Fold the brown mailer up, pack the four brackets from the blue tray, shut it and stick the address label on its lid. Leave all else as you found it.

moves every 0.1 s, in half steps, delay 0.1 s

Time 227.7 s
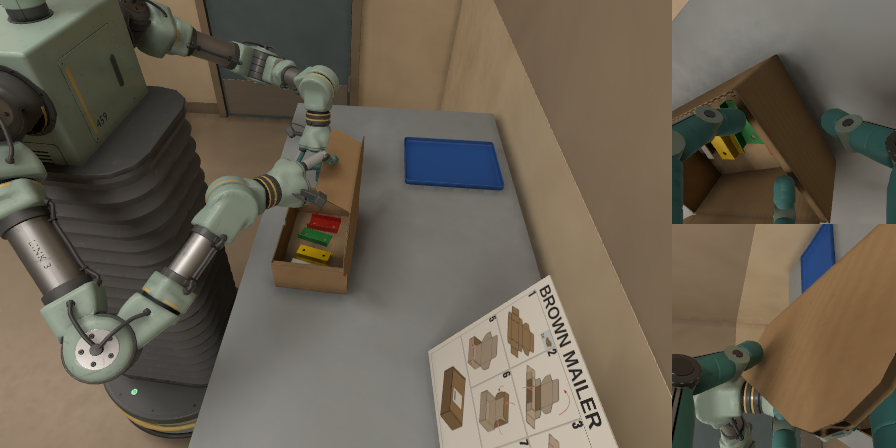C545 R493632421565527571457590505037t500474647i523513647m477514647e416637325 L487674460496593465511536593060t500535647i535480647m465480647e446632535

R420446446503500517500 L485446521504502498500i488506500m511506500
R444446441500500517500 L487428518503510492500t500494499i493504498m507504498
R473444453499500522500e504428451 L489424512504520488500t500485494i483510492m517510492
R500444460497502528500 L495424504504536481500t500501500i499501500m502501500
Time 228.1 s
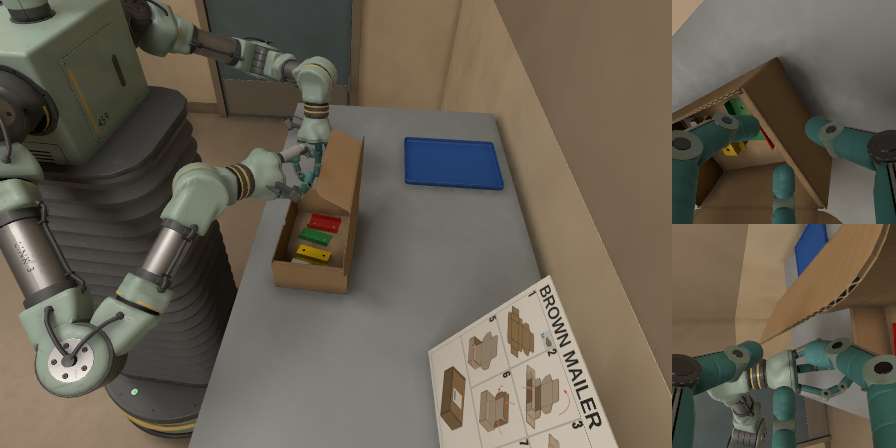C545 R482623414562532571448585506037t500474647i523513647m477514647e412630316 L485667463497594466514534593036t500524646i523486646m476486646e447627538

R520446453498502533500 L502418504503546475500
R532450439497504538500 L508410503500554470500t500508503
R539454424496504542500 L511406506498558469500
R541464414497504545500 L514406508495558469500
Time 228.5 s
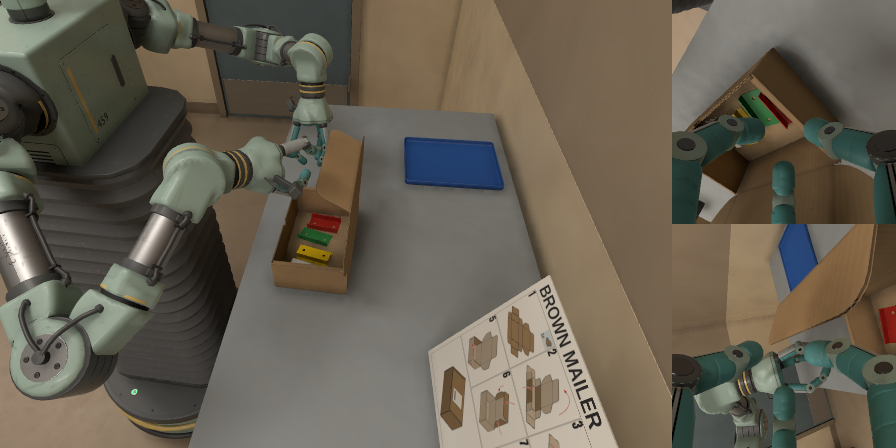C545 R485616406556544570433574506037t500474647i523513647m477514647e416616311 L486654463502595467542529586036t500526646i522487647m478487646e451617541

R544478406497504545500 L520406510494558468500
R546496407500504544500 L531412513490558470500
R548510408500504544500 L541418515488558469500
R546524410500504544500 L555428520486558472500
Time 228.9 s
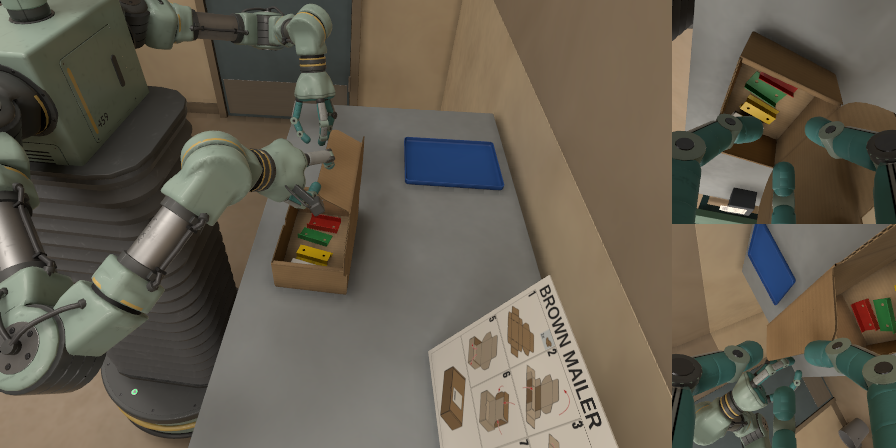C545 R492613391545558568417555507037t500474647i523513647m477514647e418607308 L490639465507592462571522566037t500526647i523487647m478487647e452608544

R546534414498504546500 L564438525483558473500
R540548422498506546500 L573454529480558473500
R534562430498506546500 L579474531479556475500
R527572443498506543500 L582498530478556476500
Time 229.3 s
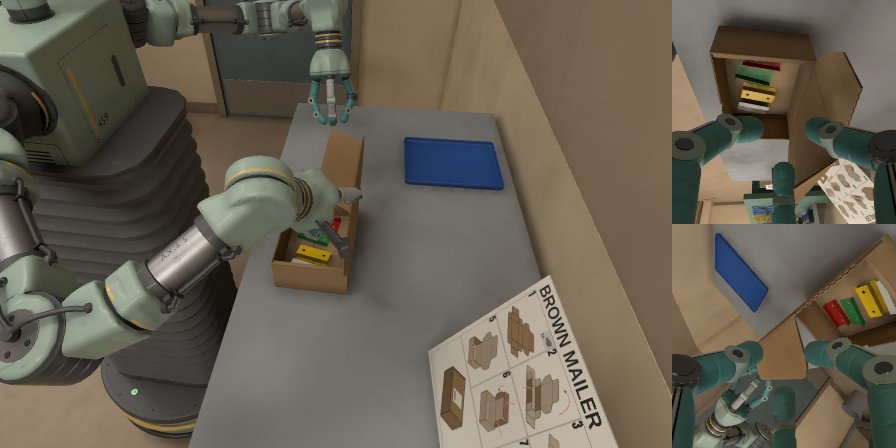C545 R499620377530568567406532510037t500474647i523513647m477514647e421603310 L501630468506587452591515538037t500526647i523487647m478487647e453604545

R521578458499504542500 L579520528477556478500
R516576472498504536500 L567542524474556481500
R510570480499504532500 L550554520476552482500
R504558488499504524500 L528554513479542487500
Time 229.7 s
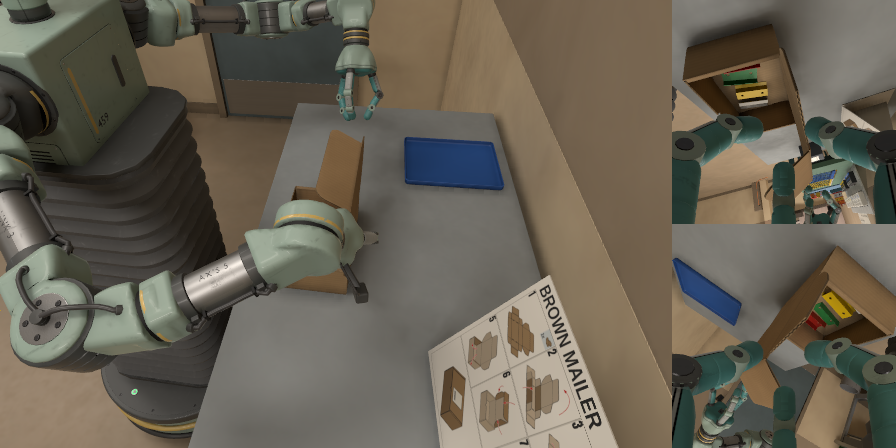C545 R503633370515573567401510512037t500474647i523513647m477514647e427603314 L513633472498580439600507506037t500526647i523487647m478487647e455605541

R499544494499502519500 L512542507484530491500
R497526498499502512500 L502524504490518493500
R497512500 L499510502
L497502500
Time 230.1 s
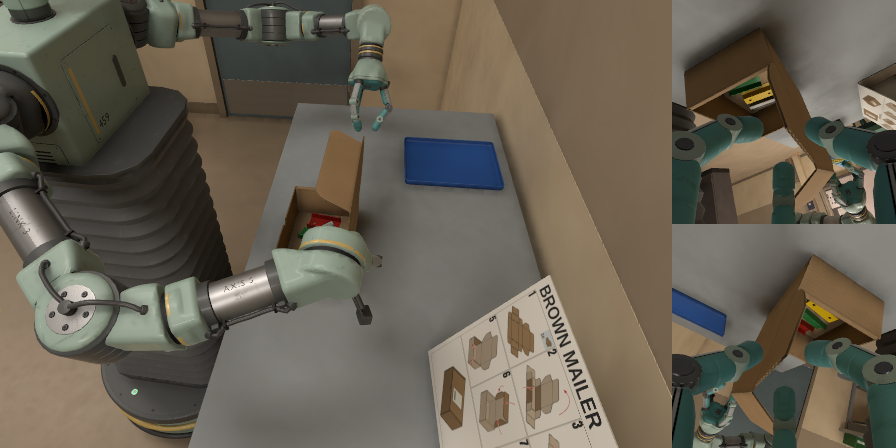C545 R503640369508574566401499513037t500474647i523513647m477514647e429604316 L516640473491574434599502488037t500526647i523487647m478487647e456607539

hold
hold
R496510512 L496510489
R498522523 L495522479500502500500
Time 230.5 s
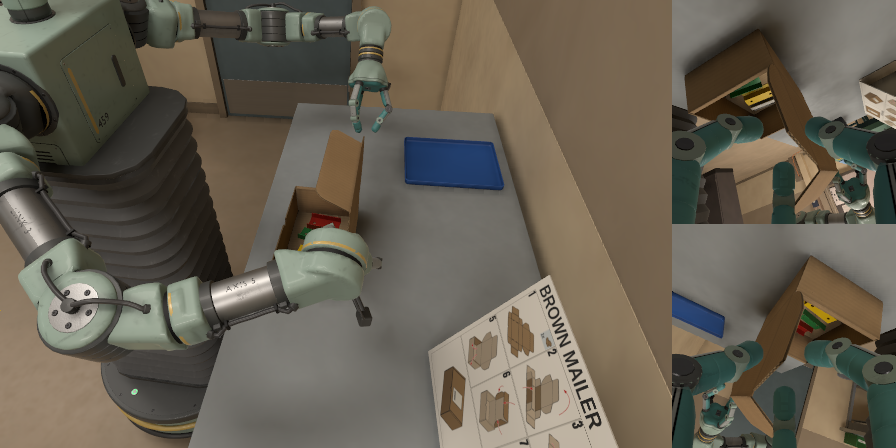C545 R503641369508575566401499513037t500474647i523513647m477514647e429604317 L516641473491574434599501488037t500526647i523487647m478487647e456607539

R495532534501500498500 L494532471
R496534536500500497500 L493536470500504497500
R494536538 L493536470
R496532536500500497500 L491532471500504497500
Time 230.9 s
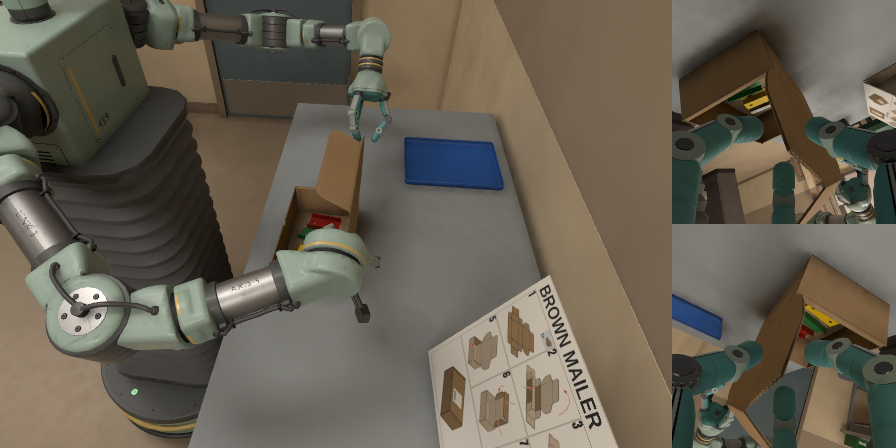C545 R503647374509574566401500513037t500474647i523513647m477514647e429608318 L516647468490574434599500486037t500526647i523487647m478487647e457611536

R495524526 L494522478
hold
hold
hold
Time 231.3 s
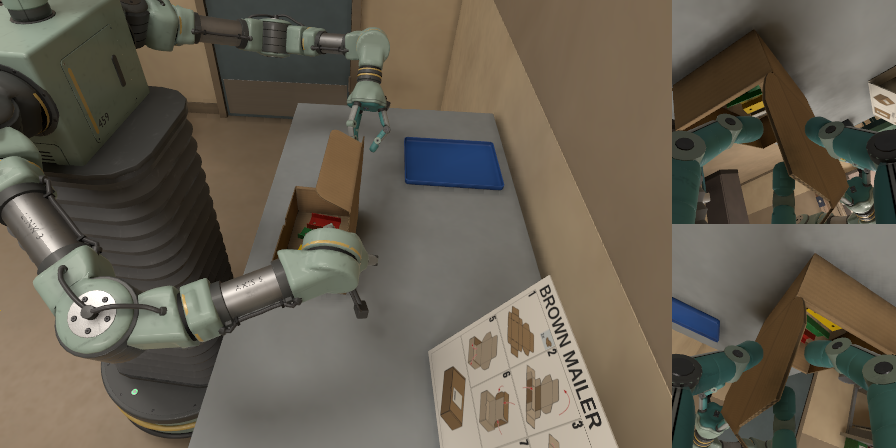C545 R503650378509574566401500513037t500474647i523513647m477514647e429611319 L515650466490574434599500485037t500526647i523487647m478487647e457613535

hold
hold
hold
R496496499
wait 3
Rt500505500i496498500m504497500 Lt500496500i496502500m504502500
Lt500495500i495503500m504503500
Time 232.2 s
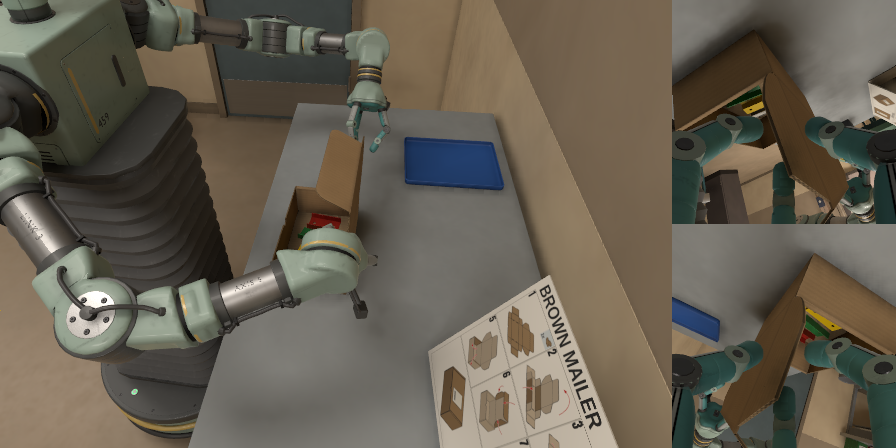C545 R503650377509574566401500513035t500475647i522513647m478513647e429611319 L515650466490574434599500485035t500526647i522487647m478487647e457613535

Rt500506500i496498500m505497500 Lt500495500i495503500m504503500
Rt500506500i496498500m505497500 Lt500495500i495503500m504503500
Rt500505500i496498500m505497500 Lt500495500i495503500m505503500
Rt500506500i496498500m505497500 Lt500495500i495503500m505502500
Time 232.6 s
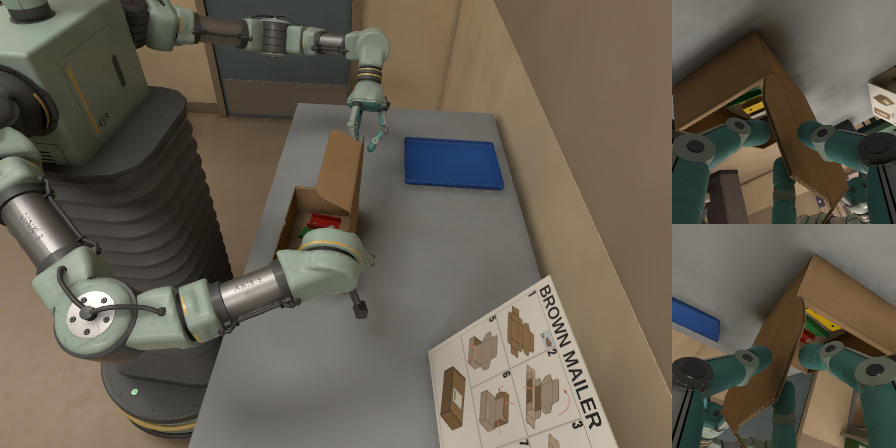C545 R503650377509574566401500513021t500483647i517510647m484509647e429611319 L515650466490574434599500485021t500519647i516491647m483491647e457613535

Rt500505500i496497500m505497500 Lt500495500i495503500m505503500
Rt500505500i496497500m505497500 Lt500495500i495503500m505503500
Rt500506500i495497500m505497500 Lt500495500i495503500m505503500
Rt500506500i495498500m505497500 Lt500495500i494503500m505503500
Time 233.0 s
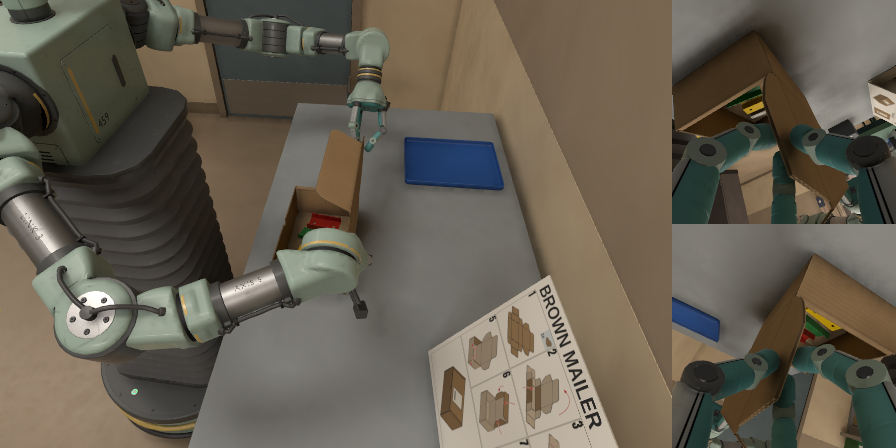C545 R503650377509574566401500513009t500489647i512507647m489506647e429611319 L515650466490574434599500485009t500512647i511494647m489494647e457613535

Rt500501500i495497500m506497500 Lt500495500i494503499m505503500
R496498502i495497499m501499499 Lt500499499i497502498m502501499
Ri494496499 Lt500487492i484510488m516510488
Rt500503498i496497499m502498498 Lt500476483i472518474m529517474
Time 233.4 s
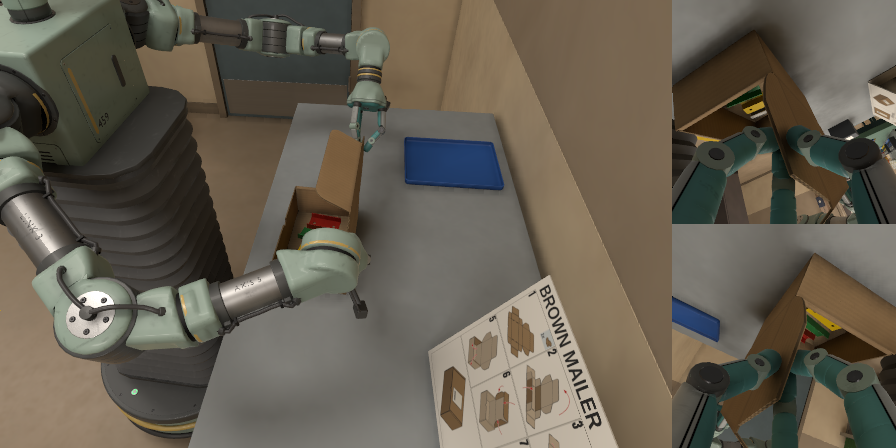C545 R503650377509574566401501513005t500489648i508505647m492505647e429611319 L515650466490574434599500485001t500510646i506495646m493495646e457613535

Rt500515492i485490489m518489489 Lt500469476i466522464m535521464
Rt500526483i472483475m531482475 Lt500470478i467521466m533521466
Rt500533475i465479461m537478462 L497496500i466521465m533520466
Ri465479463
Rt500532477
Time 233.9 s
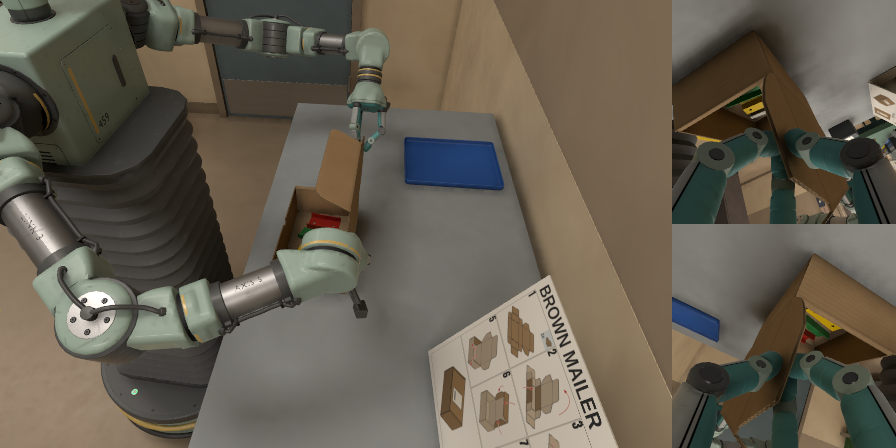C545 R503650378509574566401500513000t500492646i505504646m496504645e429611319 L515650465490574434599500485000t500508645i505496645m495496645e457613535

Ri466480464
hold
Rt500531477
hold
R492496501498510496500 L492498501501488496500
R482498501497532490500 L479498502500466490500e457540538
R468498506497552490500 L464498501501446488500
R453496513495564496500 L451498499504434495500
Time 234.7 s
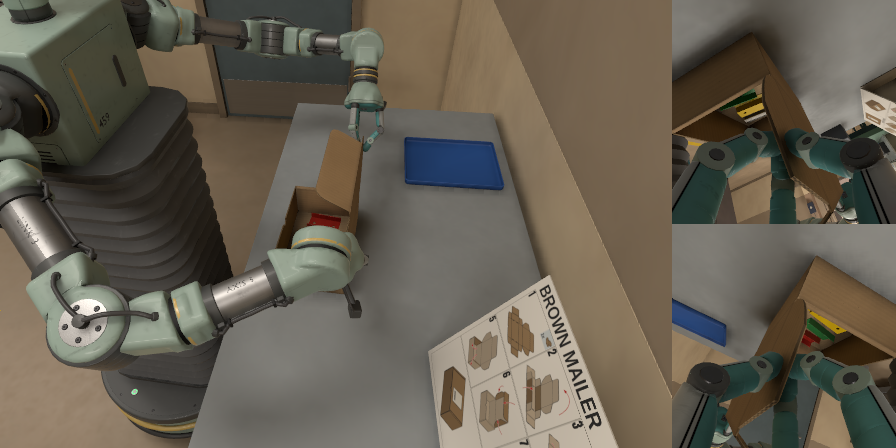C545 R501650378520575563403504526000t500491646i505504646m496504646e424613315 L513650465501575433600496498000t500509645i504496645m495496645e452617540

R449498519499568504500 L445498494502430504500
R449498525503568512500 L444498488501432513500
R450500530511564516500 L443502483494436518500
R451504536517560517500 L442504477487440521500
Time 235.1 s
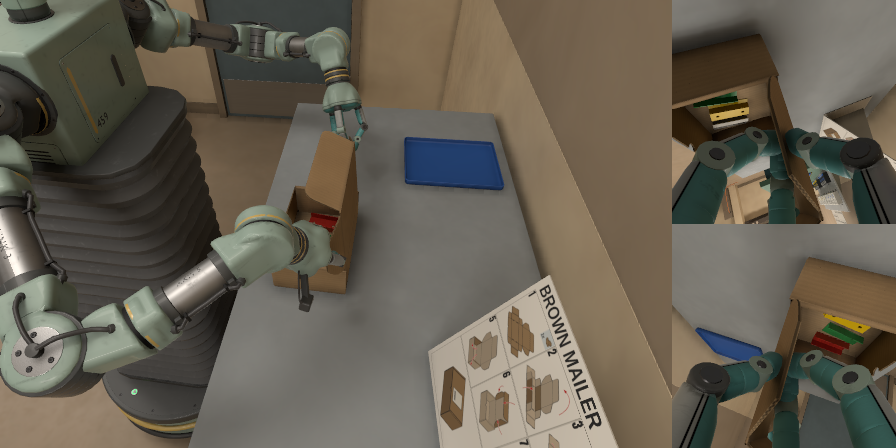C545 R494650381538576552420500559000t500491646i506503646m496504645e414617310 L506650465523576439593500536000t500509645i505497645m495496645e442623547

R452508542524556515500 L443508473479444522500
R455510544529552514500 L445512470475448521500
R460514545536548512500 L452514467469452522500
R468514543539544511500 L458514466466454520500
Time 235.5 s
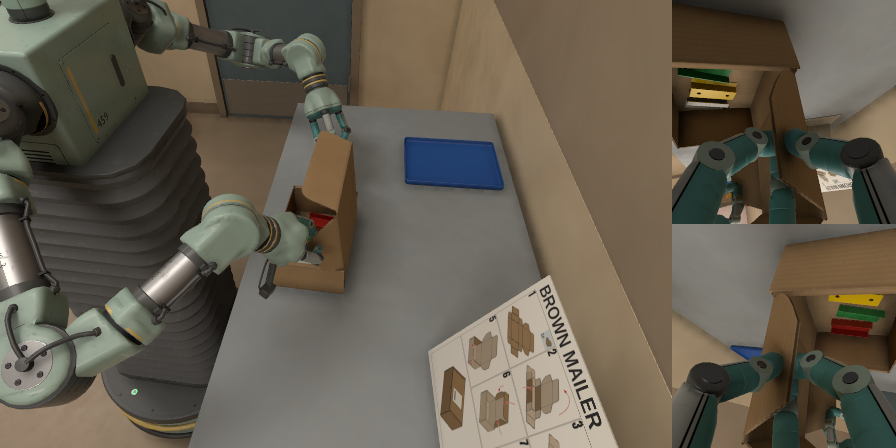C545 R488651386549572549442484580000t500492646i506504646m496505645e409624310 L498651461534572439578516561000t500508645i505496645m495495645e435630549

R475514544541542508500 L463514466461456519500
R479514542542540506500t500530478 L469514465461458516500t500472480m533522465
R483516540539538504500 L472514467462462514500m533522465
R486516537536534502500 L475516469466466510500i466522464
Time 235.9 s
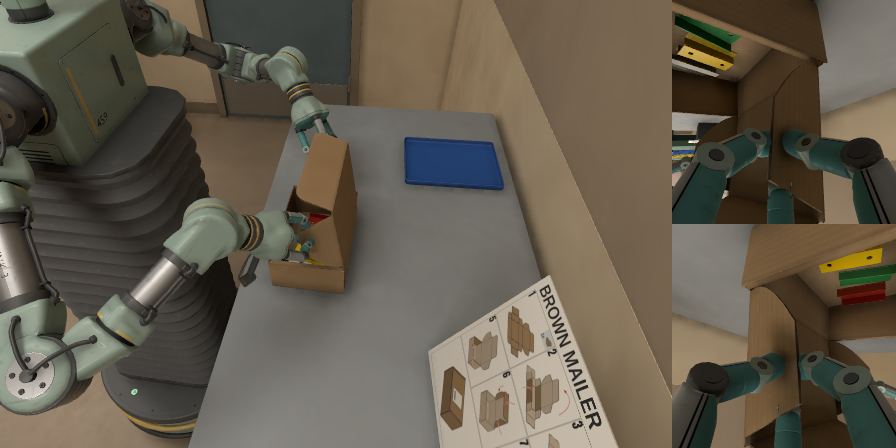C545 R485653392559562551462466586000t500492645i506505646m497509645e402634314 L494653456544562435559534573000t500507644i505495646m496492645e427641546

R483518533531526498500m533473463 L476518475471474506500
R480524527524518491500m531470463 L474524481475484497500m530527466
R475530524518508486500 L471530486479494492500i465522463
R473536520513498482500i464478462m528466464 L470536490482502487500m527531466
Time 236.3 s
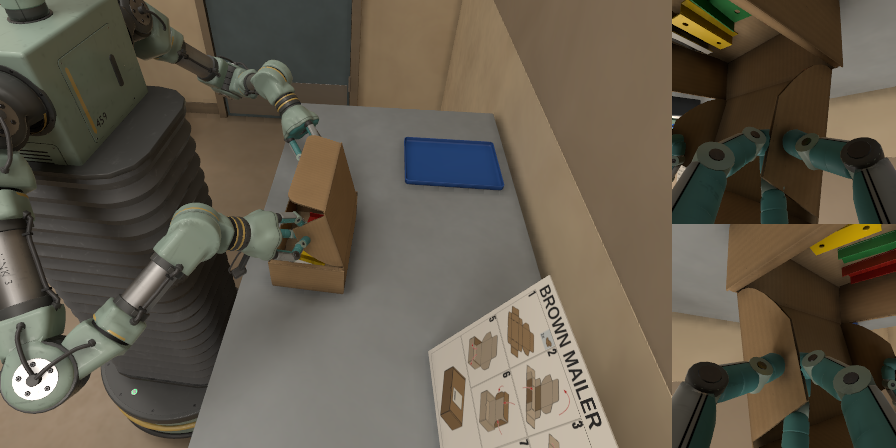C545 R482655395570554548473458587004t500492645i507505647m501513644e395644318 L491655454554553435550542576003t500508644i506495646m500488644e418650543

R473540517510492483500 L470540493485506487500
R475544514506488482500t500528482i467480467m526471470 L472542494489510484500m524533468
R478544513506488482500t500525485i470482473m522472476 L475544494490510483500t500474483i467521467m524527473
R479544515505490484500t500521488i474484478m517474481 L478544493491510486500t500477486i470518472m520525478
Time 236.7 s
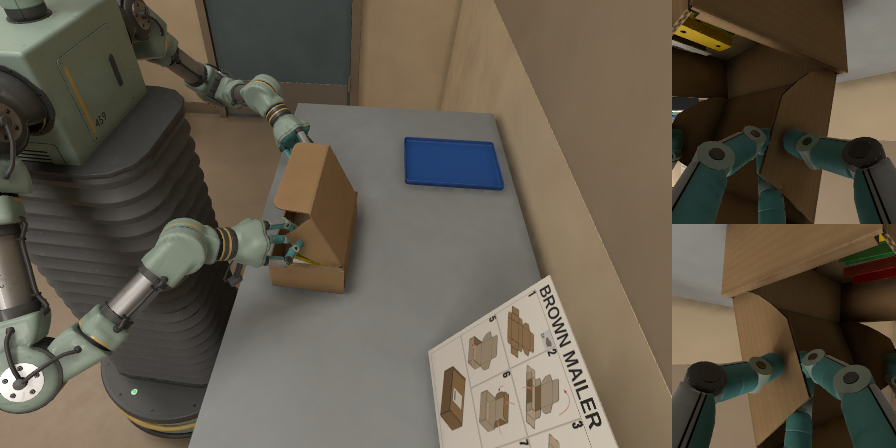C545 R479660395575545549467462586006t500492645i508505647m504515643e385650320 L487660455560544433555538574004t500508644i507495647m502487643e406655543

R485540514505492486500t500517492i478486483m512476487 L483538493492508491500t500481489i474516478m516523483
Rt500514494i482489487m507478491 L489528492492508497500t500485492i478514483m511522488
Rt500510496i487492491m502481495 Lt500489495i482511487m506520492
Rt500509497i489493493m500482497 Lt500492497i487508491m501517496
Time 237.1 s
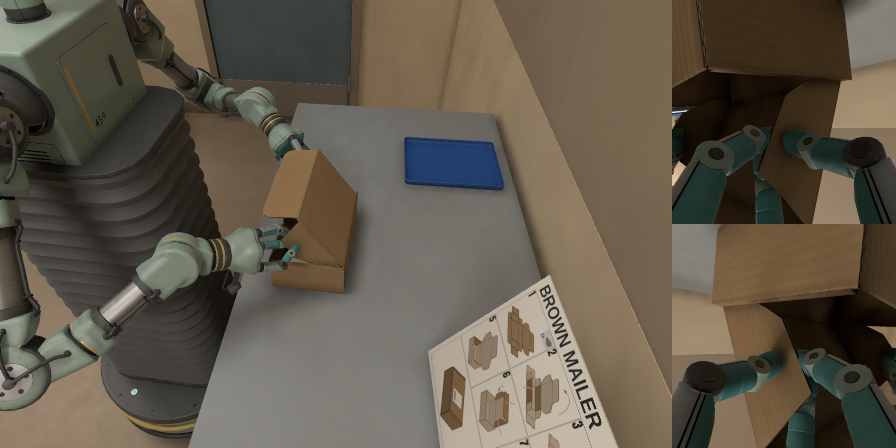C545 R476663397577539550464462585009t500490646i509505648m505516644e378653323 L485664455562538431559536573006t500509644i508495647m503486643e399657542

Rt500510496i487492491m501481496 Lt500496500i492505495m495514500
Rt500512496i486491491m502480495
Rt500512495i485491490m504479494
Rt500513495i484490489m505479493 Lt500495498m498514498
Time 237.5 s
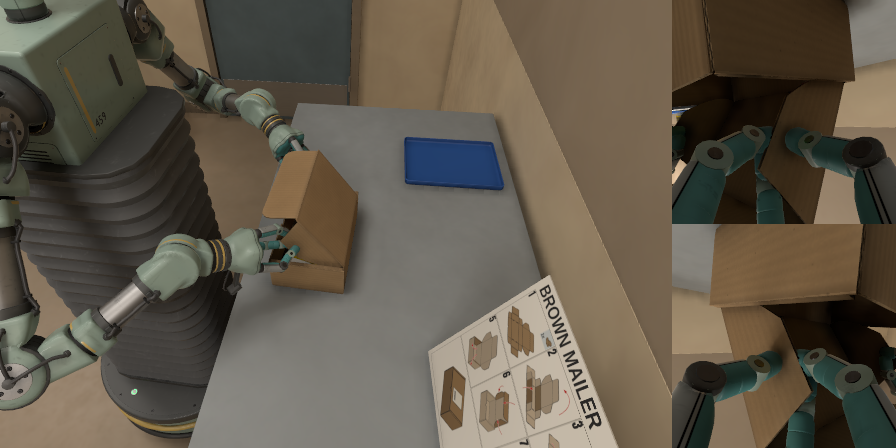C545 R476664397577539551463462585009t500490646i509506648m504516644e378653323 L485664454561538431559536572007t500510645i508494648m501485644e400657543

R503506502t500514494i483489488m506478492 Lt500493498i490507494m500515498
Rt500513495i485490490m506481493 Lt500492497i489507493m501515497
Rt500505498i493496496m504494497 Li488508492m502516496
Rt500499500i500501500m499500500 Lt500491496i487509491m503516495
Rt500498500i501501500m498500500 Lt500490495i486509490m504517494
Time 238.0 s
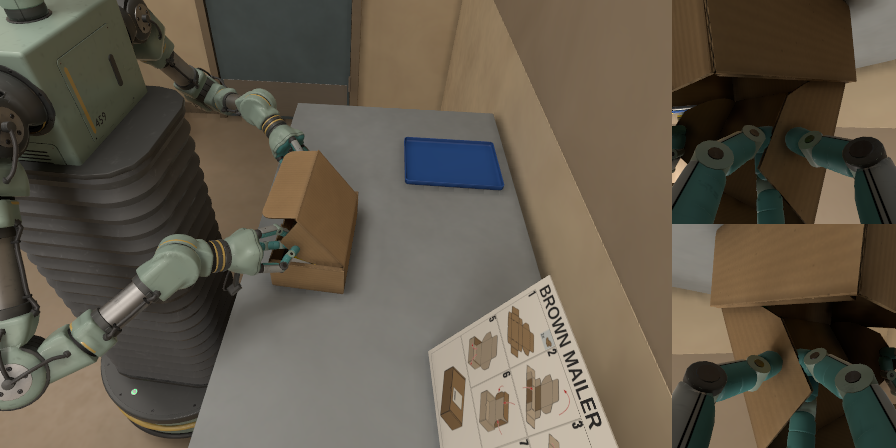C545 R477664397577539551463462585012t500490645i510507649m505519644e378653323 L485664454561538430559537572007t500510645i508495648m502486644e400657543

Rt500496500i502501499m497499500 Lt500489495i485509489
Rt500495501i503501499m496500500 Lt500488495i484510489m505517494
Rt500489502i508503499m487503501 Lt500491497i487508492m502516496
Rt500489502i507503499m483498502 Lt500495499i492505495m497513499
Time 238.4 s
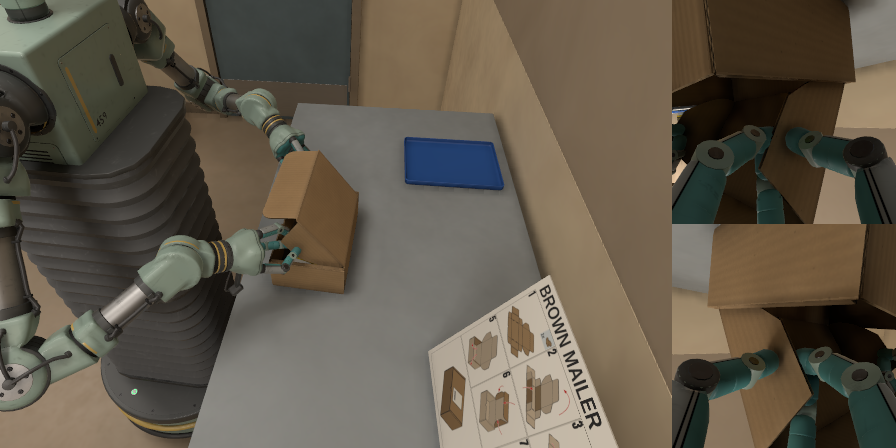C545 R477664397576539552462462584019t500484646i514509648m499520644e379653322 L485664454561538430559537572006t500510645i508495647m502486644e400657543

Rt500491501i504501499m484494502
Rt500494500i500500499m491491501
Rt500498500
Rt500502499i498498499m499495500
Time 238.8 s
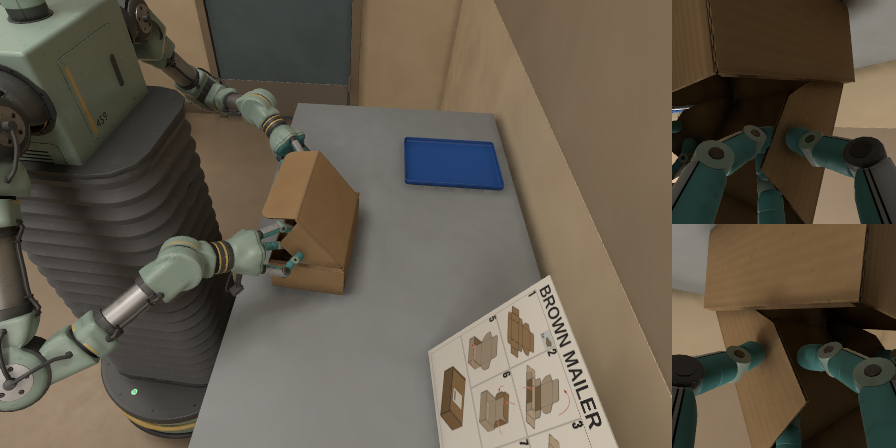C545 R477665397576539552461462584028t500474647i517510647m484513646e379652322 L485664454561538430559537572007t500511646i508495648m501486644e400657543

Rt500514495i486491492m512489493
Rt500524488i474485482m524483483
Rt500517492i482490489m517487489
Rt500511496i497498499m507491496
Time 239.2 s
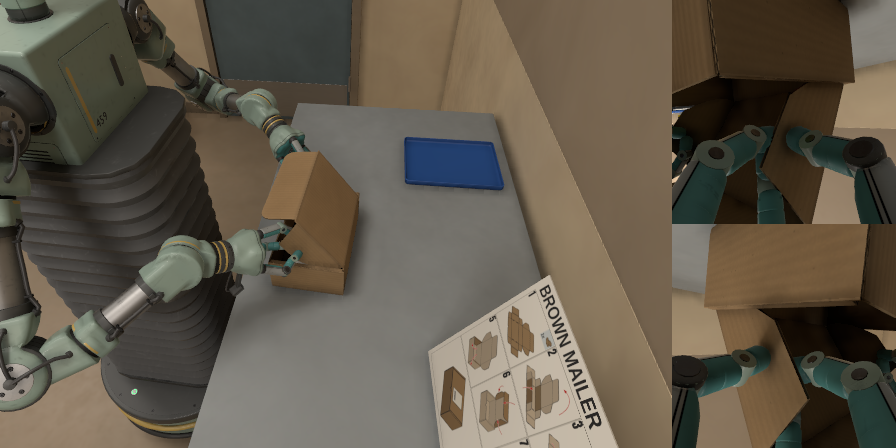C545 R477665397576539552462463585007t500480645i504502639m494510641e379652322 L485664454560538430559537571007t500511646i508495647m501486644e400657543

Rt500506499i503501503m499494501
R483500503t500503500i506503504m497498502e479514512
R445500507503500500500t500486503i521512508m483506506e424546549
R416500503503502500500t500465503i542524507m462518505e384562573
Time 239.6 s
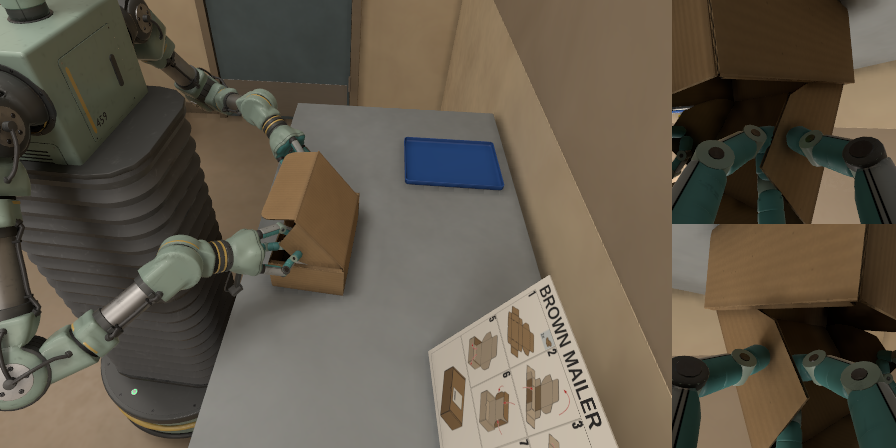C545 R475665397576540552462463585020t500477647i511507644m488512645e376655324 L485664454560538430560537571006t500511646i508496647m501486644e400657543

R416498486503504502500t500462501i547527502m454522501e383546561
R440492461t500468498i534520498e414510519
R461488434501502506500m478511496
R474474407501498508500m488506497 Lt500492496i491504494m500513497
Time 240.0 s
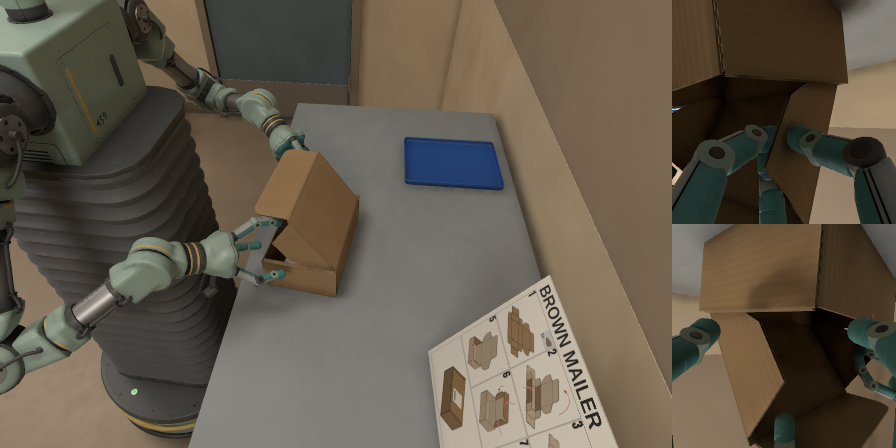C545 R464664393576540551464461585114t500435647i556533647m444533647e360659330 L485664454560538430560537571006t500511646i508496647m500487644e400657543

R478444375505496514500m496502499 Lt500491496i490505494m501513497
R483416368507490518500m501499501e496342350 Lt500491496i489505493m502514496
R490410403504482518500e524342366 L497504498t500490496i488506493m503514496
R499416454499474522500e556368400 Lt500489495i487507492m504514495
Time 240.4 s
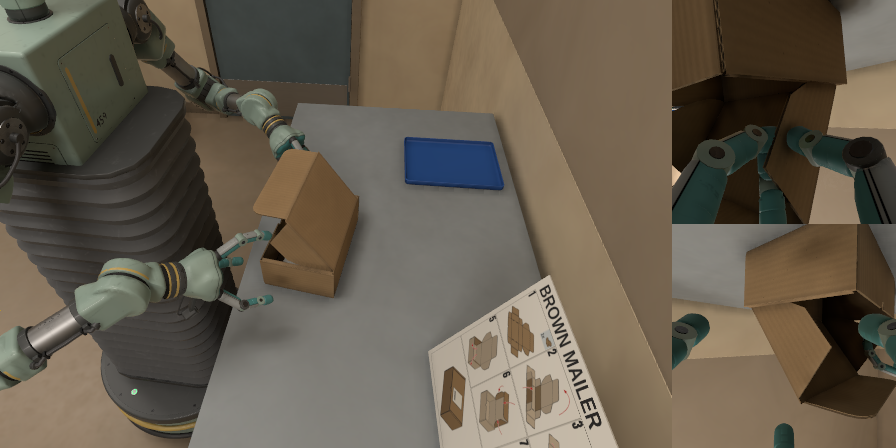C545 R460654374570545555464456582120t500432647i558534647m440534647e358638309 L485664454560538430560537571005t500511646i508497647m501488644e400656543

R507420498492464524500e591414440 Lt500488494i486507490m505515494
R512418521488456526500e619448471 Li485508490m506515494
R514420538484450528500e644474494 Lt500487493i484508489m507516493
R515424551483448527500e661490517 Lt500486493i483509488m508516492
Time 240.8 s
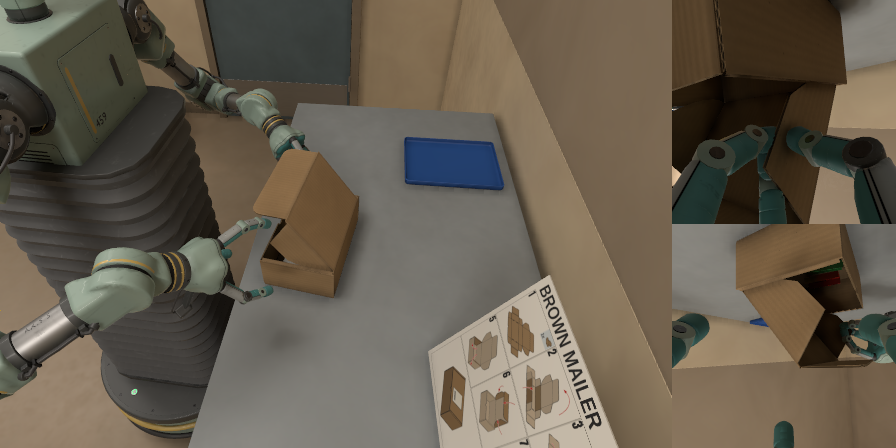C545 R462642375550557566453454575120t500432647i558534647m441534647e374627301 L485664454560538430560537571005t500511646i507497647m501488644e400656543

R520432564480448527500e683494538
R525438578477444528500e698480554 Lt500485492i481510487m509517491
R529448589473442527500 Lt500484492i480511486m510518490
R532456598469440525500 Lt500483491i479511485m511518489
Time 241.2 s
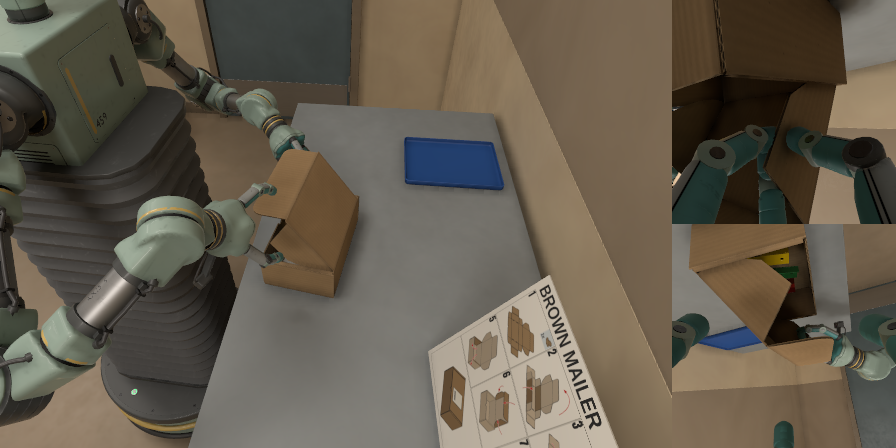C545 R465633386519570569439454564120t500432647i558534647m441534647e404624308 L485664454560538430560537571004t500511646i507497647m501488643e400657543

R532468601466440522500 Lt500482490i479512483m512519488
R532476605464442518500 Li478512483m513519488
R532486605464442516500 Lt500481489i477512482m513519487
R532496605462442512500 Lt500480488i476513481m514520486
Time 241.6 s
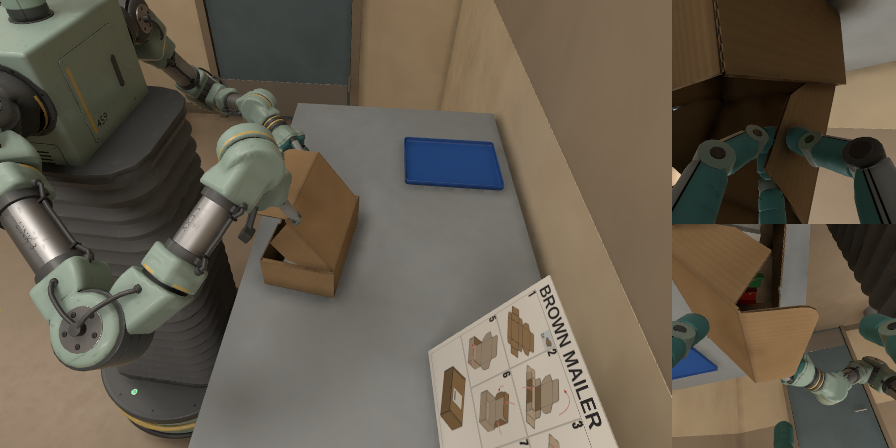C545 R470630403488582555425456550120t500432647i558534647m441534647e433611324 L485664454560538430560537571004t500510646i507497646m502488643e400657543

R530506604461442509500 Lt500479488i475513480m514520485
R530518604461442506500 Li474514479m515521485
R527530595460444503500 Lt500478487i473514478m516521484
R524544582463446500500 Lt500477486i473515477m516522483
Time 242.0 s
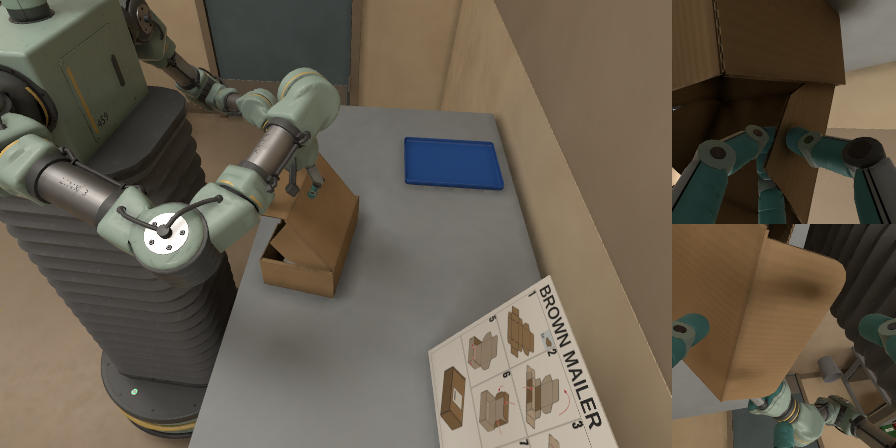C545 R474633419470591529414461532120t500432647i558534647m441534647e452597347 L485664454560538430559537571004t500510646i507497646m502488643e400657543

R515548561470454497500 Lt500476485i472515475m517522482
R510546537475464497500 Li471516475m517523482
R503534517485476497500 Lt500475484i470516473m518523481
Lt500475483i470517472m519524480
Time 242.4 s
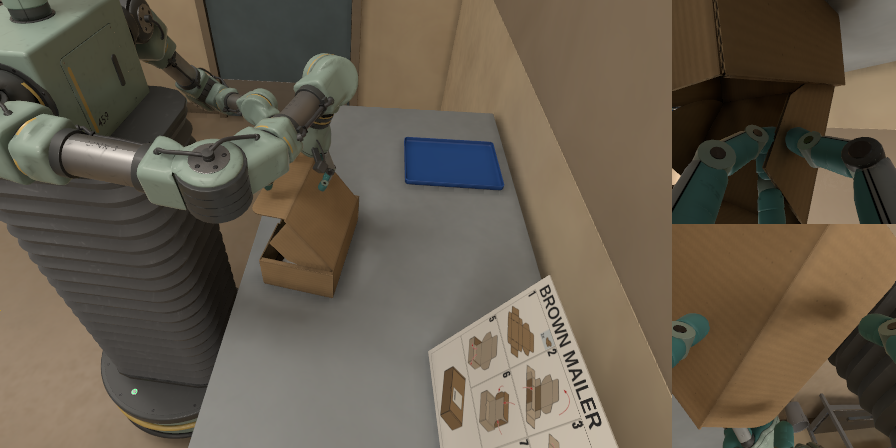C545 R477640426466594507408465517120t500432647i558534647m441534647e458590364 L485664454560538430559537571004t500510646i507497646m503488642e400657543

R498506499497494498500 Lt500474483i469517471m519524479
Lt500473482i468518470m520525478
Li467518468m520525477
Lt500472481m521525476
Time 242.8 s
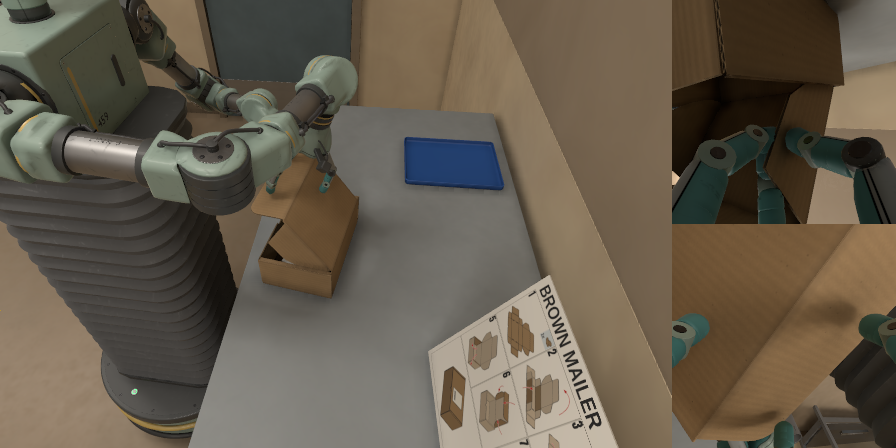C545 R477641426466594505407466515120t500432647i558534647m441534647e458590365 L485664454560538430559537571004t500510645i507497646m503488642e400657543

R496500499 Lt500472480i466519466m522526475
R496506499502504501500 Lt500471479m522526474
R494512498502508504500 Li465519464m523526473
R494518495502512507500 Lt500470478i464520463m523527473
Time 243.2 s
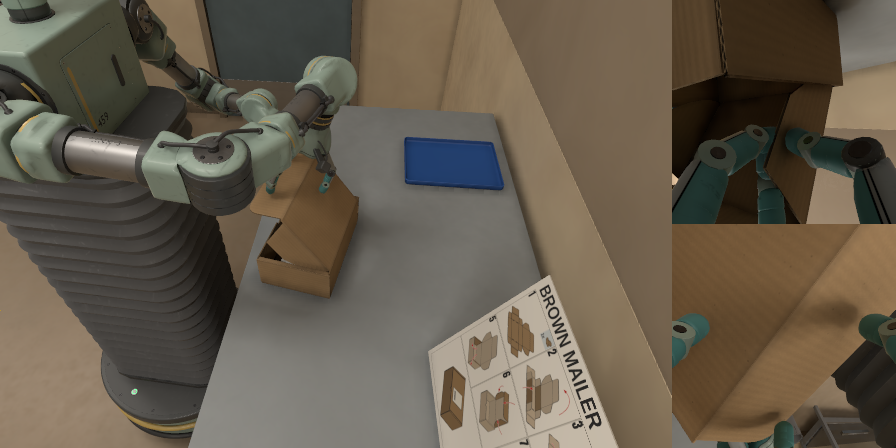C545 R477642427466594506408465516120t500432647i558534647m441534647e458591364 L485664454560538430559537571003t500509645i507497646m503488642e400657543

R494520495501514508500
R494522495501514508500
R494520495502514507500
hold
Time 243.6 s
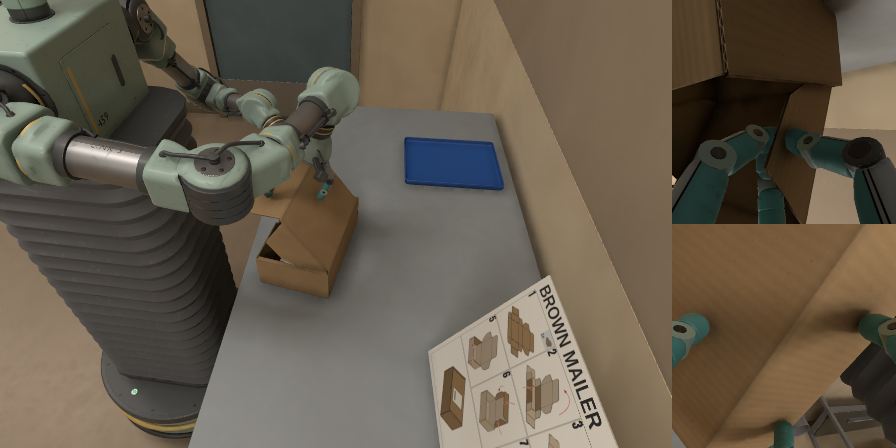C545 R476646426462592509411461523120t500432647i558534647m441534647e457595363 L485664454560538430559537571003t500509645i507497646m503488642e400657543

R494506498500506503500
R496500499
hold
hold
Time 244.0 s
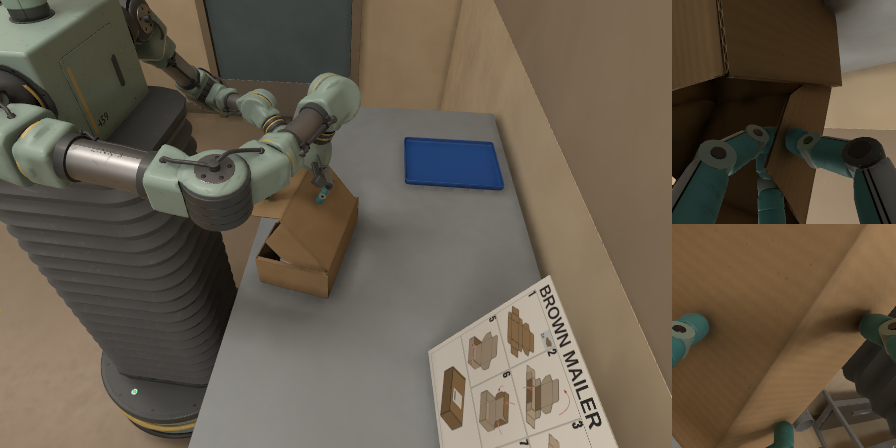C545 R476647426462592510412460525120t500432647i559534646m441534647e457596363 L485664454560538430559537571004t500509645i507497646m503488642e400657543

Lt500476485i471516474m520518481
Lt500491496i489506493m507508495
Lt500501500i501500500m499500500
Lt500502500i502499500m498500500
Lt500503500i502499500m497500500
Lt500504500i503499499m496500500
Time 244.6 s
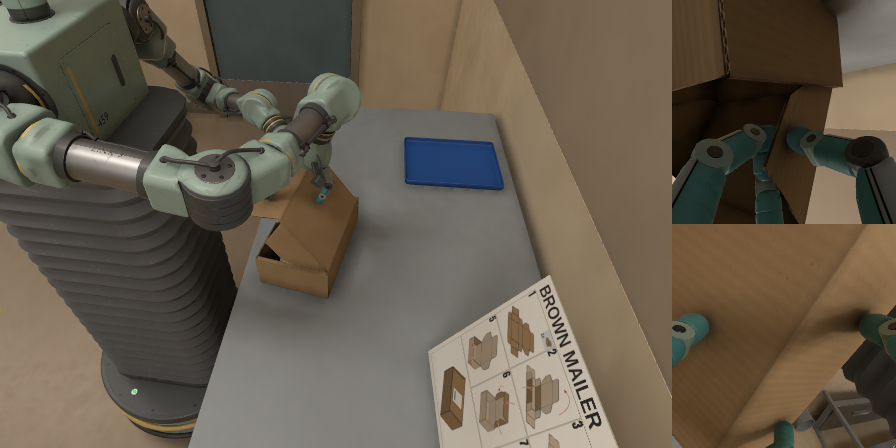C545 R476647426462592510412460525120t500432647i559534646m441534647e457596363 L485665454559539429560538571009t500512646i509496647m502485643e400656543

Lt500508500i508495499m489498502
Lt500509501i507495500m483502504
Lt500505501m483502504
Lt500500501m486502503
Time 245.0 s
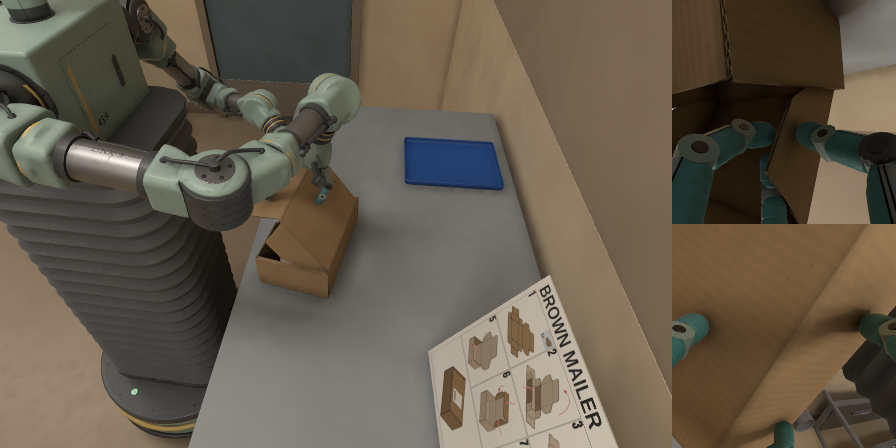C545 R476647426462592510412460525120t500432647i559534646m441534647e457596363 L485665454559539429560538570023t500521646i516491646m487485646e400656543

Rm501500499 Lt500498500i500499500m489504501
Lm491506501
Lm493508500
Lm495508500
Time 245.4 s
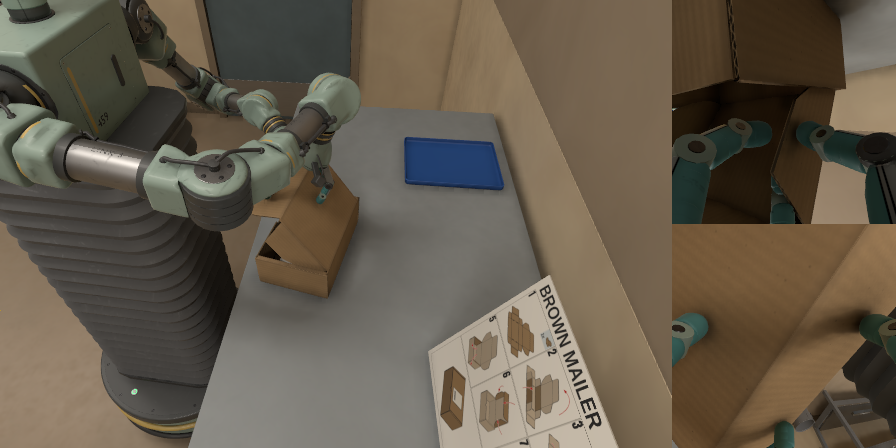C545 R476647426462592510412460525120t500431647i558534646m442534646e457596363 L485665454559539429560538570026t500519646i516490647m478488647e400656543

Ri501499500m499500500 Lt500499500i498501499m499504499
Lt500494498i493504497m508504497
Lm509503497
L482498504500508500500t500497498i497502498m506502497
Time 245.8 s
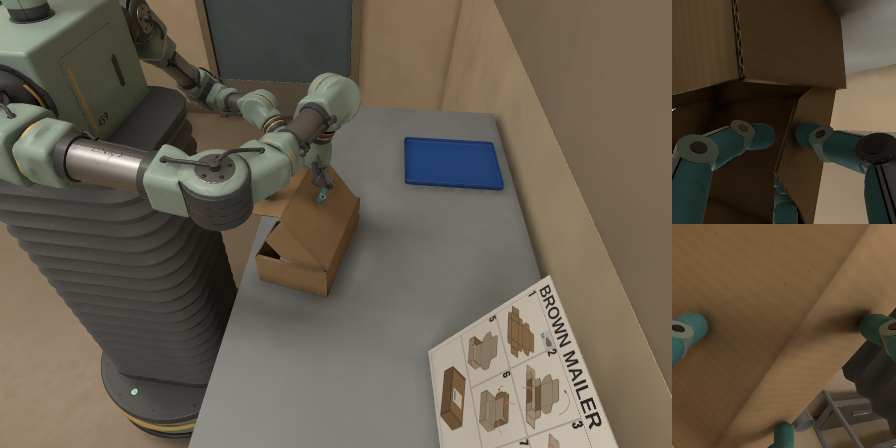C545 R476647426462592510412460525120t500431647i559534646m441534646e457596363 L485665454559539429560538571018t500518646i511493644m482489646e400656543

L452500514500524500500t500506500i507496501m497499500
L440498528499530502500t500515501i517491503m489495502
L449494542499524504500t500516501i518490503m486492502e500420584
Rt500502499 L475490558m490494501e503420574
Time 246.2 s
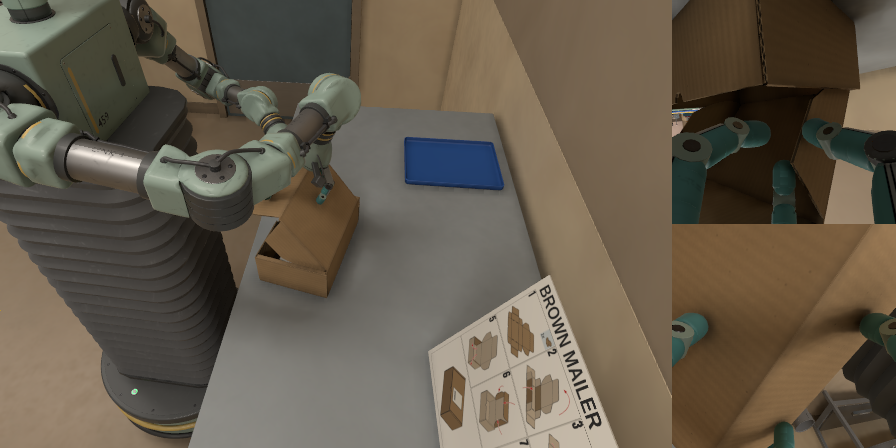C545 R476647426461592510412460525121t500431647i559534646m441534646e457596363 L478665458549539422568539562042t500531647i524486646m475486647e399648553

L497486575501504506500e505414571
Rt500502500 L516470596501502508500e510398574
L531442617501504513500e509396569
L538418617501508516500e515400558
